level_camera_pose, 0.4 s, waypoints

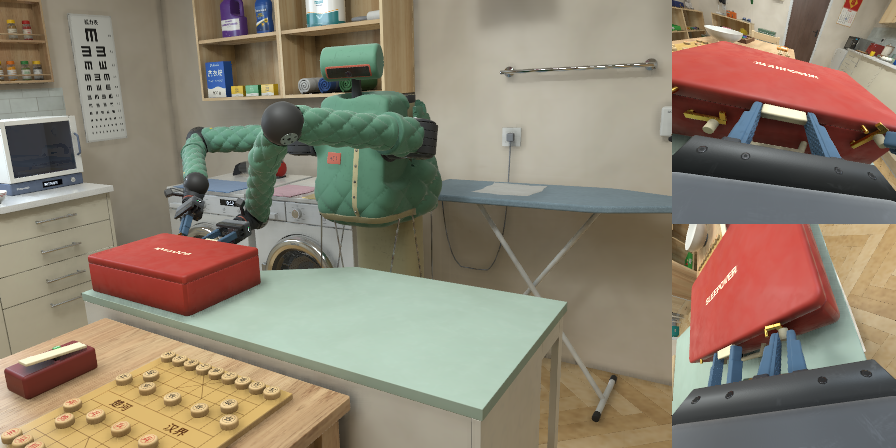R -534 467 1871, -10 65 -75, -72 47 51, 10. L -414 473 1773, -56 16 -81, -82 0 57, 60. Base. Camera 1375, -1 24 97, 100 5 0
R367617718490565425428547551010 L396618693444516419418500557060 B500500500

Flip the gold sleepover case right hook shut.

R368616716483569430424536554001 L396618693443517419418500557055
